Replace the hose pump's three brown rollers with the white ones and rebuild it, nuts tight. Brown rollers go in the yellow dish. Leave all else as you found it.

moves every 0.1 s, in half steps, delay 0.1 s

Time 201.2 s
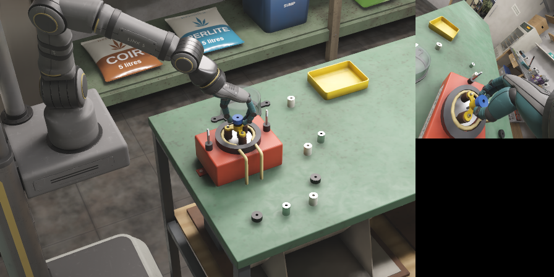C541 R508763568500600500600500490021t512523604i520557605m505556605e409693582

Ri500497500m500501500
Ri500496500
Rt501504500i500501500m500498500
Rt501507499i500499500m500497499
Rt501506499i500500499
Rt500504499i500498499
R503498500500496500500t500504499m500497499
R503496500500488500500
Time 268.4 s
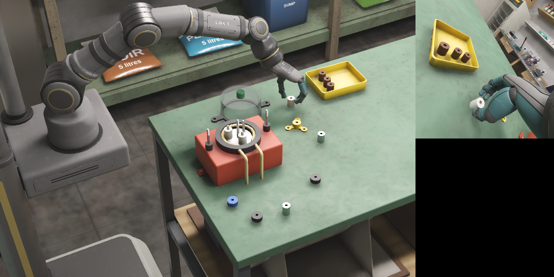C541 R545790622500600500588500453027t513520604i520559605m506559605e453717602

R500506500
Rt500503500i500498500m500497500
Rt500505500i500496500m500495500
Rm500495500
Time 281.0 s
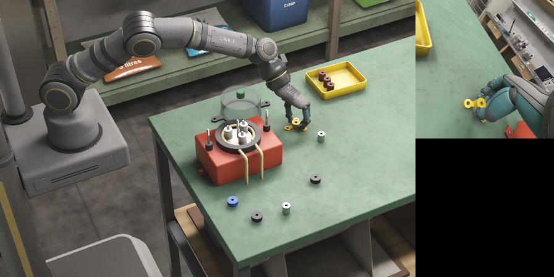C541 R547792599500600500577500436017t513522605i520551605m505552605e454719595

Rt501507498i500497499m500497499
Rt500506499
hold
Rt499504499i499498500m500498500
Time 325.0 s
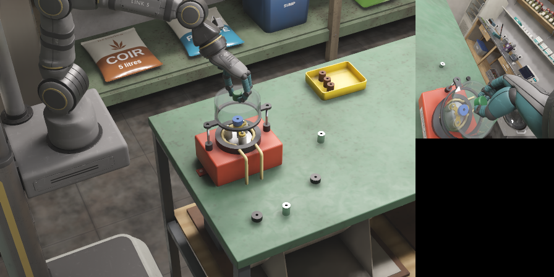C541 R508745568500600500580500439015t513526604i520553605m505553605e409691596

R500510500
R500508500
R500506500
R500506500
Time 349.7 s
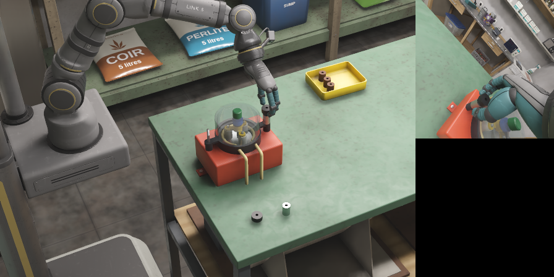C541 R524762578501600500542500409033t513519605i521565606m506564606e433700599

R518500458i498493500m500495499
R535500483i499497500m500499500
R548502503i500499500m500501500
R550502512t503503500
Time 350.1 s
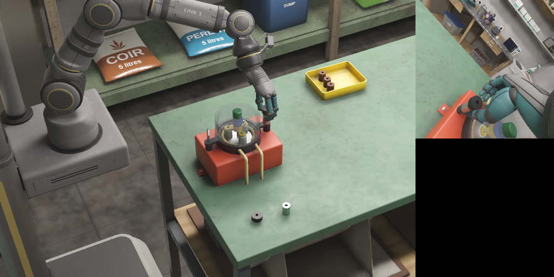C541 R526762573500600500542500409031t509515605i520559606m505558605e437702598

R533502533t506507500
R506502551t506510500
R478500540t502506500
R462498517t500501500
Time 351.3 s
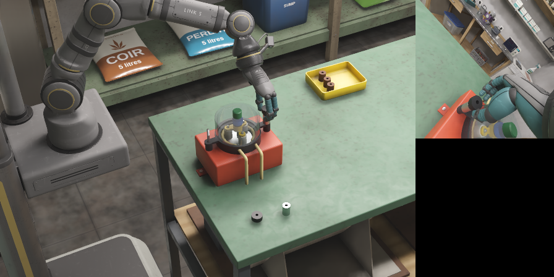C541 R526762573500600500542500409031t509515605i520559605m505558605e437702598

R533502533t505507499m500501500
R506502551t505509499
R478500543
R461498515t500501500
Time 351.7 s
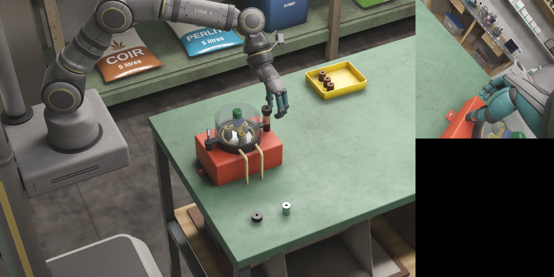C541 R531763578500600500542500409028t513520604i520560605m505560605e439703600

R454498496t499499500
R452500487
R470500468m499493499
R494500449i499496499m499492498
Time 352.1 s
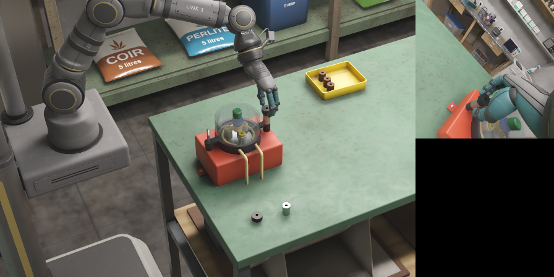C541 R524763578501600500542500409033t513519604i521565606m505564606e433700600

R518502458i499493499
R535500483m501500500
R547502502i500499500
R551500511
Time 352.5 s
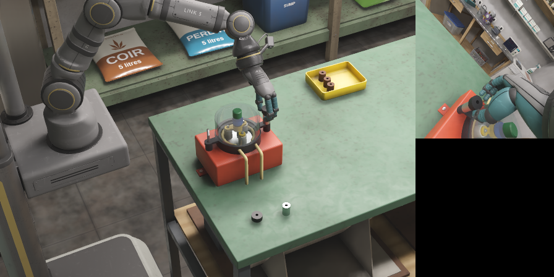C541 R527763573500600500542500409033t508514604i520559605m506559605e437702599

R533502533t506506500m500501500
R506502551t506510500
R478500543
R462498517t500501500
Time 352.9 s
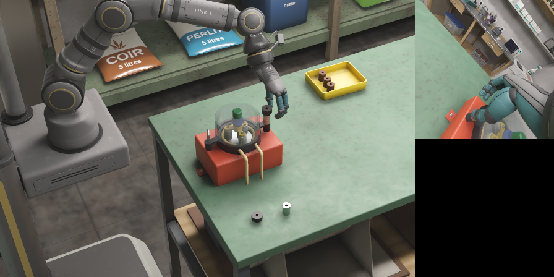C541 R531763578500600500542500409027t514519605i520559605m506559605e439703601

R454498496
R453500488
R470500468t499499500m498494499
R494502449i499497500m498492499
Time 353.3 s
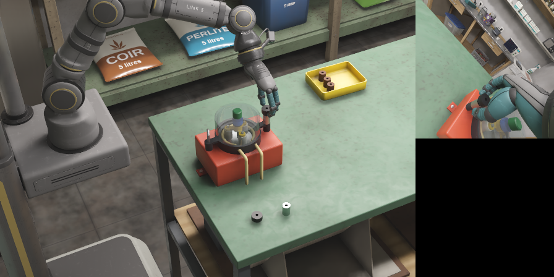C541 R525763578501600500542500409033t513519605i521564606m506564606e433700600

R517502459i499494500m499495499
R535500483m500499500e531518488
R545500503i500499500m501501500
R551500511
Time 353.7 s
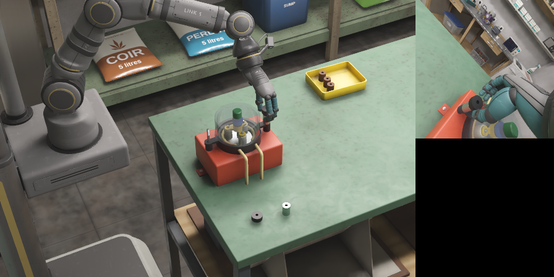C541 R527763573500600500542500409033t508513605i520559606m505558605e437702598

R533502533t505507500
R506500551t505509499i500501500
R476500541
R461498515t500501500
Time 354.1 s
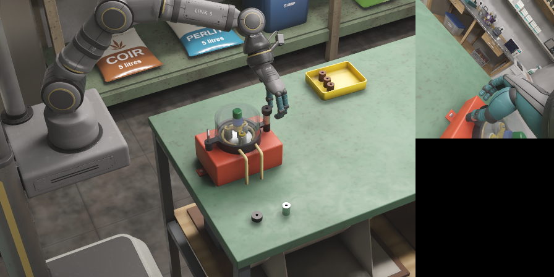C541 R531763578500600500542500409027t513520604i520559605m506559605e439703600

R456500496t499499500
R453500488
R470500468m498493499
R492500448i499496499m498492498
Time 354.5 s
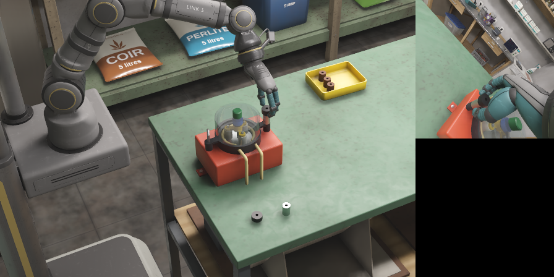C541 R525763578501600500542500409033t513519604i521565606m506565606e433699600

R515500458m499495499
R535500483m500499500
R546502504m501501500
R550502509t503503500
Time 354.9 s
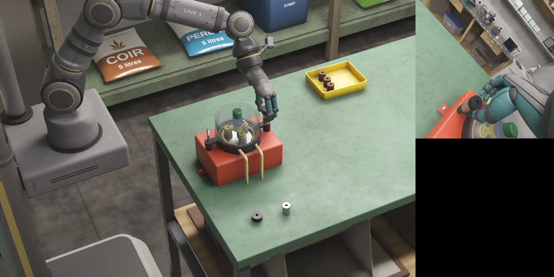C541 R526763573500600500542500409031t509515604i520559605m505558605e437702598

R520502512t506506500m500501500
R482502516t506510500
R465498514t504509499i500501500
hold
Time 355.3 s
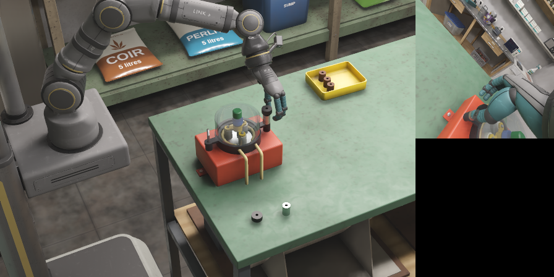C541 R528763575500600500542500409028t514518605i520559605m505559605e437702599

Rt500504499
R498500501t498499500
Rt497497500
hold
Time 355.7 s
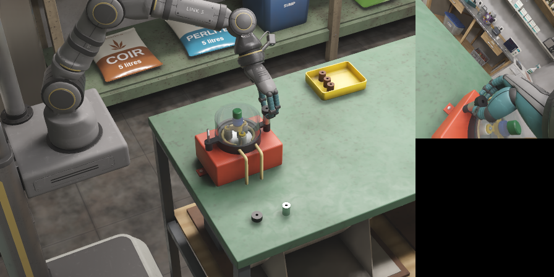C541 R526763576500600500542500409027t513520604i520560605m505559605e435701599

hold
hold
R509500511
R522500531
R521500534
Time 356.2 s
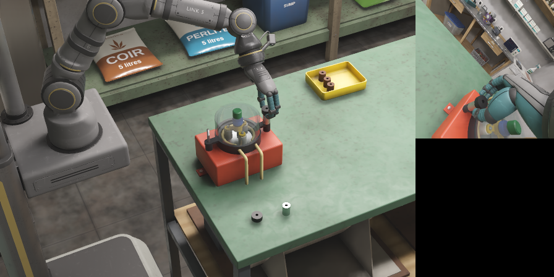C541 R527763577500600500542500409028t513519604i520560605m505559605e436702600

R502500516
R476500498
R458500495m500495499
R461500479m500493499
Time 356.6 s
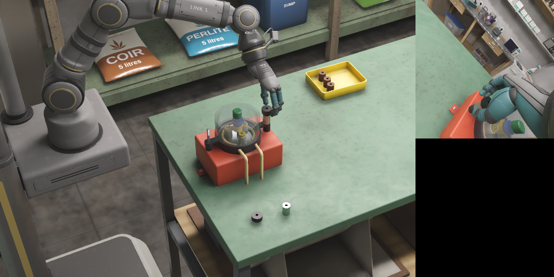C541 R527763579500600500542500409031t513519604i520560605m506565606e435701600

R483500455m500491498
R505500451i499494500m500491498
R525500470i499494500m500498500
R540500497i500498500m500502500
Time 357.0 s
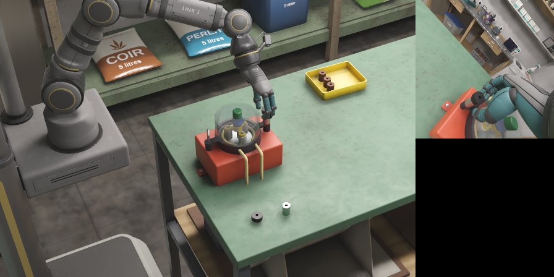C541 R524763573500600500542500409027t512519604i520560605m506557604e435700599

R551500506m500503501
R544500521t504504500i500501500
R522502544t506508500
R491500547t504509500
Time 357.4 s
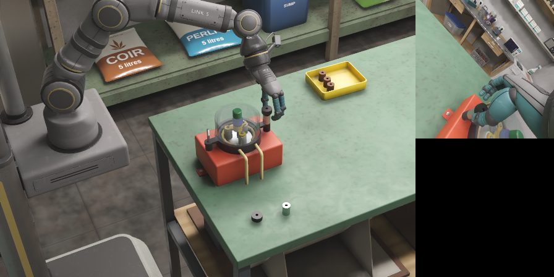C541 R531763575500600500542500409031t512516604i520559605m506559605e440704600

R468500527t501503500
R456500502t499500500
R451500492t499498500
R460500481
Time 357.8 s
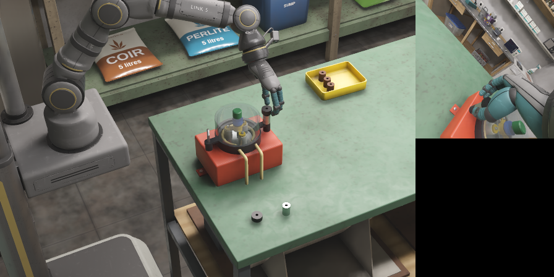C541 R527763579501600500542500409029t513520604i520559605m507565607e435701601

R481500456m498493498
R506500452i499494499m499493498
R526500472i499494499m500498499
R542500495i500499500m500501500
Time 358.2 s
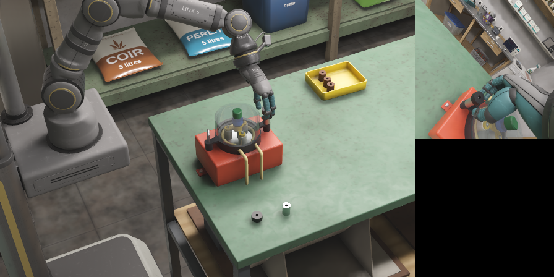C541 R524763573500600500542500409028t513519604i520560605m505558605e435700599

R552500505
R544500521t504505500
R520502545t506509500
R491500550t504509499e491494507
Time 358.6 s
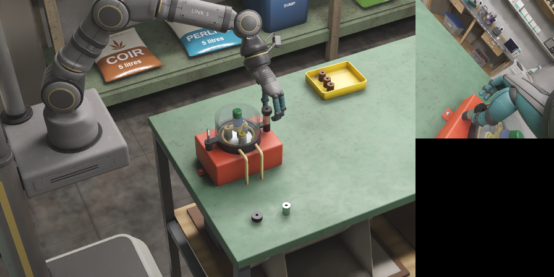C541 R531763576500600500542500409030t513518605i520559605m505560605e440704600

R468500527t501502500
R457500503t499499500
R451500492m500499500
R458500479m499495499
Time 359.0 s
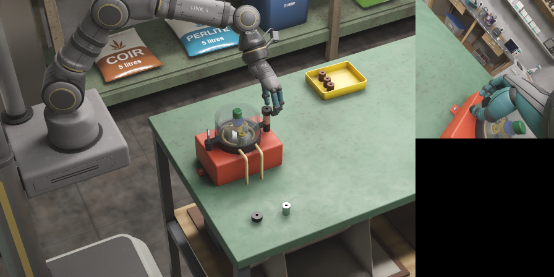C541 R527763579501600500542500409030t513520604i520559605m506565606e435701600

R483500455m499492499
R506500449i498494499m500492499
R528500471i498494499m500498500
R542500495i499499500m500501500
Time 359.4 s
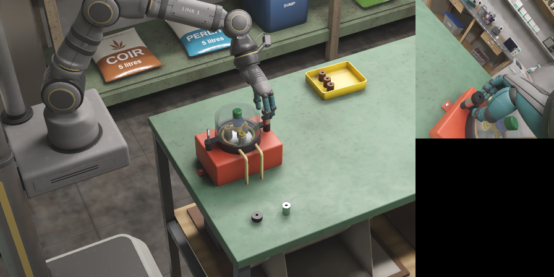C541 R525763573500600500542500409029t512517605i520559605m505558605e435701598

R551500506
R544500521t504505500
R520502545t506509500i501500500
R491500550t504510499
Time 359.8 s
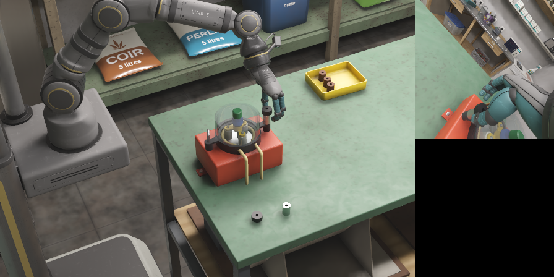C541 R531763576500600500542500409030t512517605i520559605m505559605e440704599

R468500530t501503499
R457500503t499500500
R451500492t499498500
R458500479m499495499
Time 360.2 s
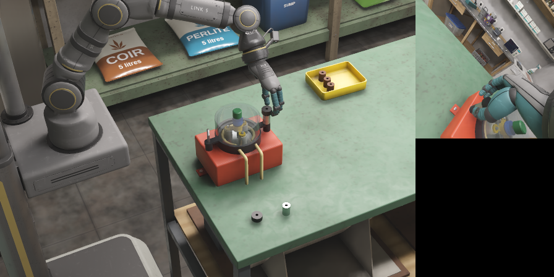C541 R527763579501600500542500409030t513520604i520559605m506565606e435701600

R481500456m499492499
R506500449i498494499m500493498
R527500469i498494499m500498499
R542500495i499499500m500501500
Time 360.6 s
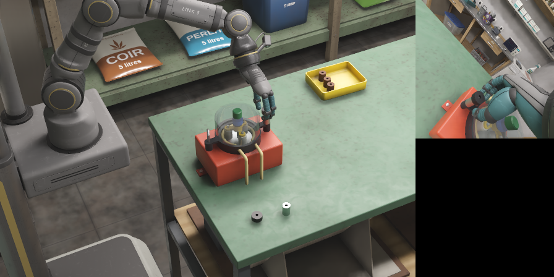C541 R525763573500600500542500409028t512517604i520559605m505558605e435701599

R551500506
R544500521t504505500
R522500544t506508500
R492500549t505509500
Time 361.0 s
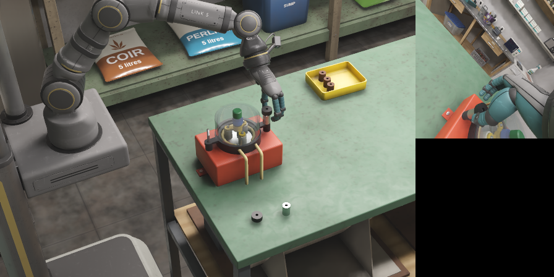C541 R531763575500600500542500409031t511515605i520559605m505559605e440704600

R469500529t501503500
R457500503t499500500
R451500492
R458500479
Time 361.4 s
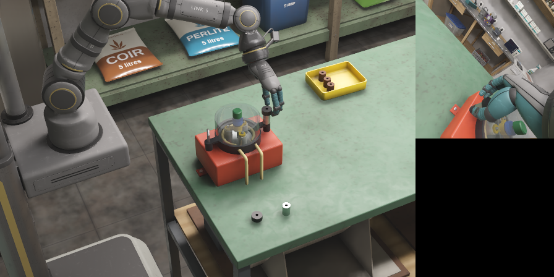C541 R526764578501600500542500409031t513520605i520560605m506566606e435701601

R481500456m499493499
R504500449m499492498
R525500470i499495499m500497499
R542500495i500499500m501500500
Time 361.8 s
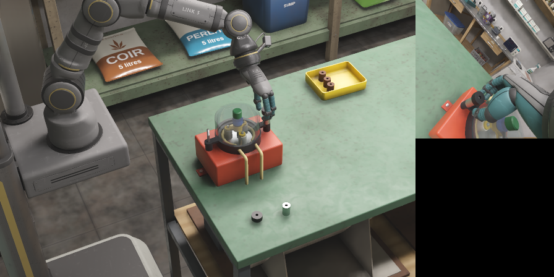C541 R524764573500600500542500409027t513519605i520560605m505558605e435701599

R551500506m500502501
R537500512t505504500
R501502517t510508500m500501500
R475502517t509512499
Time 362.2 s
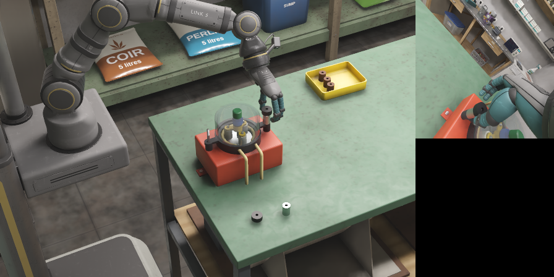C541 R530764574500600500542500409033t512514605i520560606m505560605e439703600

R469500512t505509499
hold
R494500502t500503499
Rt498499500
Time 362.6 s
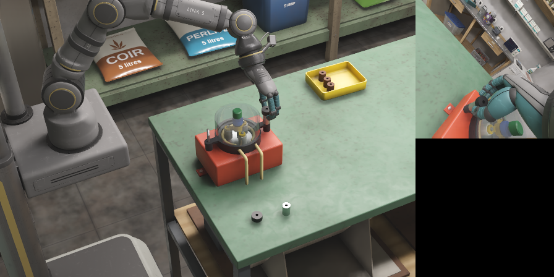C541 R526764576500600500542500409025t516522604i520560606m505560605e436701600

Rt497497500
R500498500500494500500t497496501i500501500m500501500
R500500500501462502500
R500500500501424502500t499498500
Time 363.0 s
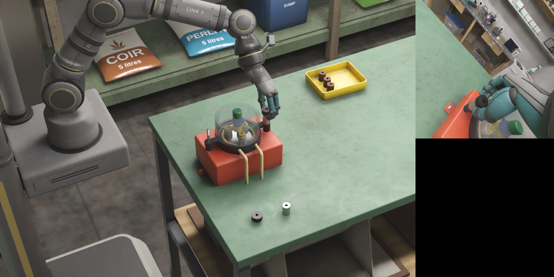C541 R526764576500600500546500411029t513519605i520560606m506560605e435701600

R500500500501394502500
R500498500500386500500
R502496499499416498500
R500496497498452497500
